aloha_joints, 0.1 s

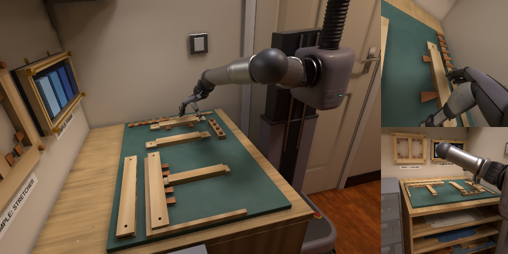R joints 114 38 -97 131 110 -45 -46, -73 -516 59, 4 -3 -100, -74 -67 -1, 81, tips 13 -18 100, 18 93 102, 3 93 103, -11 94 100. Torso joints 723. Base. Camera 748 -654 449, -87 14 -46, 20 98 -8
[1.983, 0.668, -1.699, 2.290, 1.923, -0.780, -0.806, 1.00, 0.013, -0.018, 0.100, 0.018, 0.093, 0.102, 0.003, 0.093, 0.103, -0.011, 0.094, 0.100, 0.723, 0.000, 0.000, 0.000]

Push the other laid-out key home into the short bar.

[1.884, 0.626, -1.638, 2.178, 1.433, -0.669, 0.019, 1.00, 0.013, -0.014, 0.102, 0.018, 0.093, 0.102, 0.003, 0.093, 0.104, -0.011, 0.094, 0.100, 0.723, 0.000, 0.000, 0.000]
